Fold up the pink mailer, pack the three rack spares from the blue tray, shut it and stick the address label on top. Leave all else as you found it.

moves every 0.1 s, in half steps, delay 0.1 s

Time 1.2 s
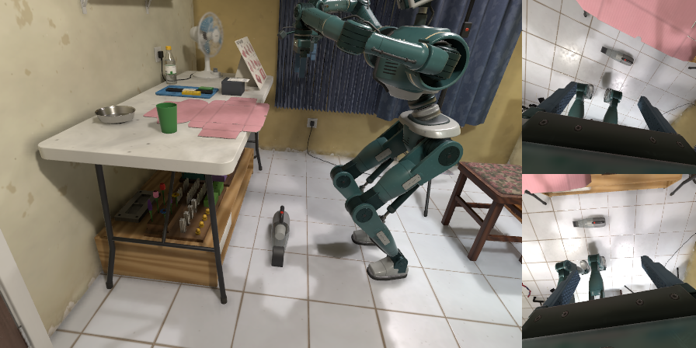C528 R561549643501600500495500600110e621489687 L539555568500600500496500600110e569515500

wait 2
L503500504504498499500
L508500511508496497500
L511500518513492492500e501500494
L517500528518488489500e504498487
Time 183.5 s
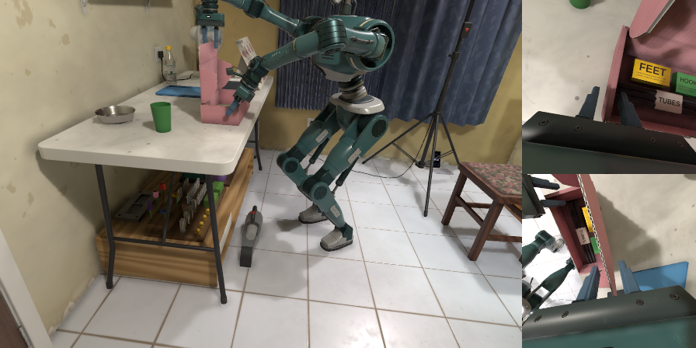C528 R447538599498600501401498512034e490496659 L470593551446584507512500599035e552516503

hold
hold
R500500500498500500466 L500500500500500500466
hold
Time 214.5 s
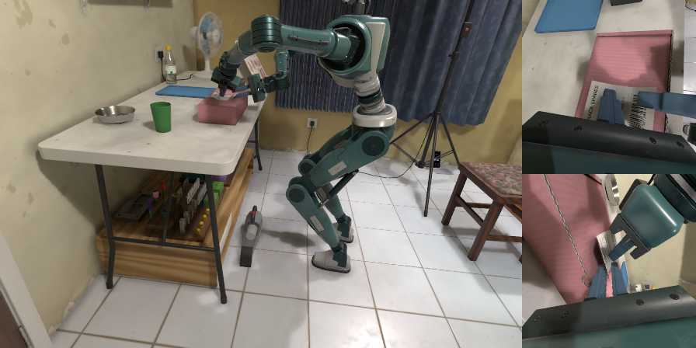C528 R473581588406530512470405504012e530539652 L459584591476575562592538489000e503515494

R500500500
R508500499
R516498499
R527496498499500498500
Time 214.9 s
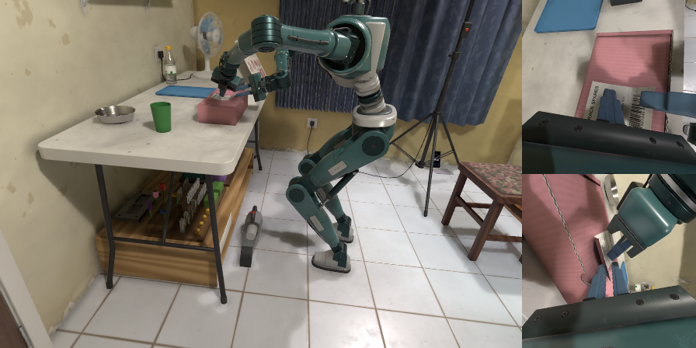C528 R474581588405530512470405504012e530539652 L459584591476575562592538489000e503515494

R536490495500500494500e498490501
R541476495499500484500
R539460502496500476518
R535454529496500470500
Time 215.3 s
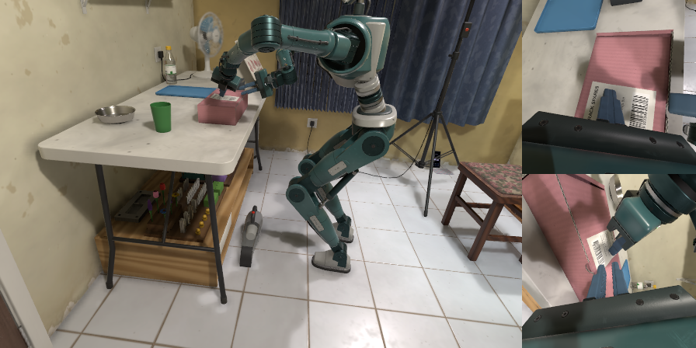C528 R483576587409540511460409505013e530535654 L459584591476575562592538489000e503515494

R530454553496500468500 L504510499
R521462579496500474500 L510498499
R517472598498500480500e535472600 L518486498
R516478608498500482500e547472607 L530474496
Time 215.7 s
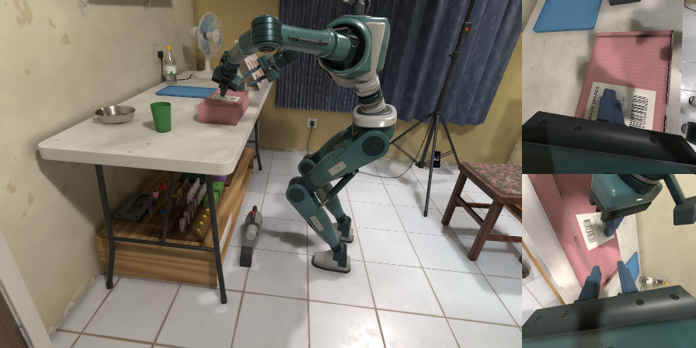C528 R488568603419558510443418507030e535529672 L461583590477576561592538489000e504514493

R516480608499500484500e555472606 L541474495
R516482606497500484500 L539490496
R513482599497502484500 L528510497
R511482580498502486500 L518520498e499498503
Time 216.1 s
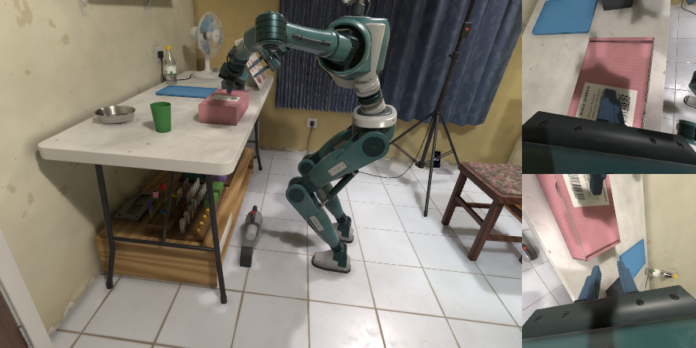C528 R492564625427567509433426509030e549524694 L469580590476576561592538489000e506513490

R509488560499500490500 L512528498
R504496532 L506522500
R501500510 L504514499
L503490497
